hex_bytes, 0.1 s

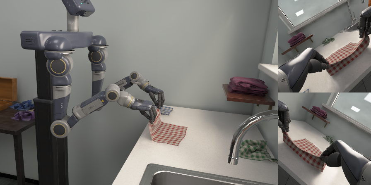R 79 432 1138, 40 90 17, 92 -40 -2, 0, tips 16 47 123, 22 55 127, 3 48 125, -12 47 122, -28 49 109. L 133 435 1348, 26 90 -34, -81 40 43, 0, tips 16 -45 125, 23 -54 127, 3 -45 125, -12 -42 120, -28 -49 109. Base. Camera 1442, 1 25 97, 100 -5 0

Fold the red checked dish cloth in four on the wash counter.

7C886A7F689A82982AFFF80080080080080080080080080080080080080080080080378C8157618127E2FFF800800800800800800800800800800800800800800800800800800
